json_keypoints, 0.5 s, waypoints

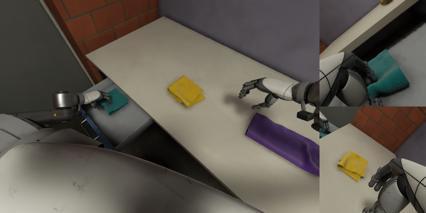R 533 -193 987, 9 13 -99, 57 81 16, 45, tips 14 20 134, 25 81 135, 6 81 135, -12 82 131. L 405 512 731, 16 -8 -98, -91 39 -18, 38, tips 14 -25 134, 25 -80 136, 7 -79 135, -12 -77 131. Base. Head 22 58. Camera 117 27 1431, 49 20 -85, 37 -93 0
{"right": {"points": [522.1, -208.3, 1105.9, 514.3, -218.8, 982.3, 551.2, -166.8, 992.4], "thumb": [13.6, 20.4, 134.3], "index": [24.8, 81.3, 135.3], "middle": [6.4, 81.0, 135.3], "ring": [-11.5, 81.8, 131.2]}, "left": {"points": [385.4, 521.6, 848.9, 378.4, 523.7, 725.6, 431.0, 501.3, 735.9], "thumb": [14.4, -25.1, 134.0], "index": [24.6, -79.6, 135.6], "middle": [6.7, -79.3, 135.1], "ring": [-11.7, -76.9, 131.2]}, "base": [0.0, 0.0, 0.000], "head": [0.384, 1.011]}

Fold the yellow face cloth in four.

{"right": {"points": [522.7, -207.8, 1106.0, 514.3, -219.6, 982.6, 550.9, -167.1, 992.0], "thumb": [13.2, 20.3, 134.2], "middle": [6.4, 80.9, 135.2], "ring": [-11.6, 81.6, 131.2]}, "left": {"points": [381.8, 523.3, 849.7, 370.2, 527.4, 725.5, 431.8, 501.1, 737.6], "thumb": [13.2, -19.2, 134.0], "index": [24.6, -83.4, 135.2], "middle": [6.7, -83.2, 135.2], "ring": [-11.7, -82.7, 131.3]}, "base": [0.0, 0.2, 0.001]}
